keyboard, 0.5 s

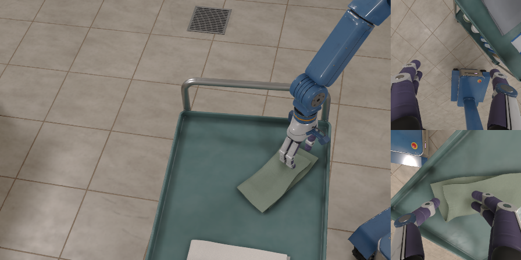R 177 1407 1073, -6 100 -5, -72 -8 -69, 60, tips 0 -39 145, 12 38 147, -12 38 147. L 349 1435 607, 0 100 0, -53 0 85, 126, tips 0 75 145, 12 -74 147, -12 -74 147. Camera 2261, -6 77 64, 100 7 0

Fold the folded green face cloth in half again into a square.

R> d1 f23 w1 k1 j1 x1 thumb 0 2 0 index 0 -1 0 middle 0 -1 0
